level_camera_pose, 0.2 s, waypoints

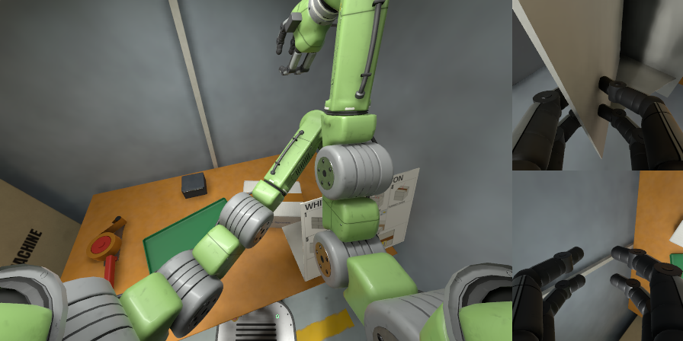R 84 141 529, -24 70 67, 17 71 -68, 30, tips 19 -23 147, 18 23 147, -18 23 147, -18 -23 147. L 321 431 286, 62 64 -46, -12 65 75, 0, tips 18 7 146, 18 -6 147, -18 -7 147, -18 7 146. Base. Head 0 48. Camera 814, 0 74 67, 100 0 0
R521535382476570567517571432030t500500500i500500500m500500500r500500500 L580608322562564454488565575000t500500500i500500500m500500500r500500500 B500500500 E500500

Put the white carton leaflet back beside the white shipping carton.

Rr500500501 L580619321562564454487565574000t500482491i500528483m500527484r500478488 E495496
